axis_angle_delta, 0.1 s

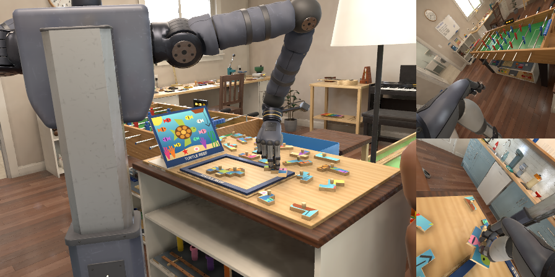R 132 -500 92, 0 0 -100, -90 44 0, 4, tips 15 38 125, 24 58 126, 6 56 126, -10 40 63, -21 40 57. L 540 218 387, 0 0 -100, -100 0 0, 96, tips 15 12 123, 21 -106 124, 4 -106 125, -13 -107 122, -28 -104 102. Base. Camera -908 -139 473, 96 -14 -25, -16 -99 -5

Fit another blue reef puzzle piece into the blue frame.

right position: 3.8 2.8 0.0; rotation: 0.00 0.00 -1.00 12.4; gripper: 0.0; thumb: 0.0 0.5 -0.1; index: 0.0 -0.2 -0.1; middle: 0.0 -0.2 -0.1; ring: 0.0 0.0 0.0; little: 0.1 0.0 0.0
left position: 0.0 0.1 0.0
